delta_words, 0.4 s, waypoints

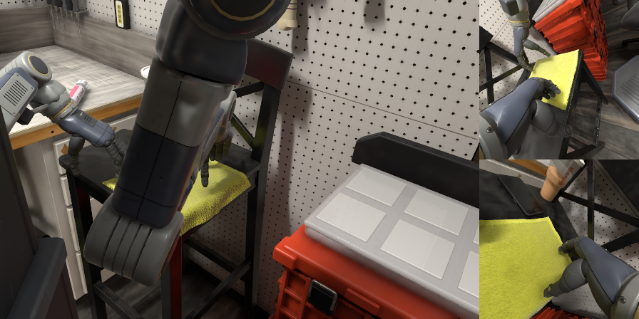R -41 469 729, 1 100 0, -1 0 100, 91, tips 15 -5 125, 21 99 126, 4 103 125, -12 100 122, -28 99 105. L -274 467 686, 0 100 0, -100 0 -5, 76, tips 15 -1 124, 21 -92 125, 4 -92 125, -13 -94 122, -28 -94 107. Camera 1249, 4 52 86, 100 -7 0

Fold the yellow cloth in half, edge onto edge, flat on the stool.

R left 1 up 2 away 16 ccw 16 close 8t500503499i500498500m500492500r500495500l500496502 L right 33 near 12 cw 10 close 6t500496500i500502500m500502500r500504500l500503501
